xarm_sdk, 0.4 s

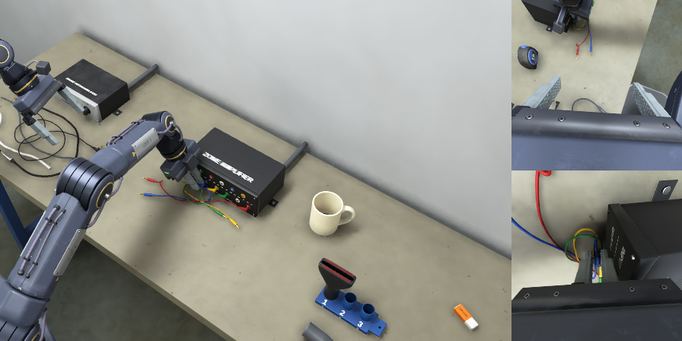R 674 -189 33, 17 -37 -91, 98 8 16, 12. L 502 79 237, 17 -59 -79, -96 -28 0, 110. Camera -53 -854 1233, 55 36 -76, 58 -81 3
right.set_servo_cartesian([674.5, -189.1, 32.7, 170.3, 22.3, 90.9])
right.set_gripper_position(92)
left.set_servo_cartesian([502.2, 78.6, 236.6, -180.0, -37.8, -73.5])
left.set_gripper_position(850)

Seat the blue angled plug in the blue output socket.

right.set_servo_cartesian([673.0, -187.1, 36.6, 170.3, 22.3, 91.0])
right.set_gripper_position(94)
left.set_servo_cartesian([502.6, 78.4, 236.2, -180.0, -37.7, -73.5])
